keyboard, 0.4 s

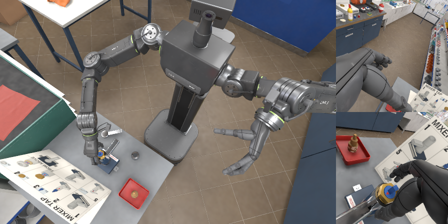R -229 897 233, 14 99 0, -5 0 -100, 68, tips 13 -1 104, 20 80 105, 5 79 105, -8 34 55, -18 33 50. L 180 420 127, -84 54 -4, -18 -21 96, 81, tips 13 10 103, 18 -89 104, 3 -89 105, -11 -90 102, -24 -88 86. Base. Camera 1049, 10 88 47, 99 -11 0

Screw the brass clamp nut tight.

R> r1 e11 x16 thumb 0 9 0 index 0 -9 0 middle 0 -8 0
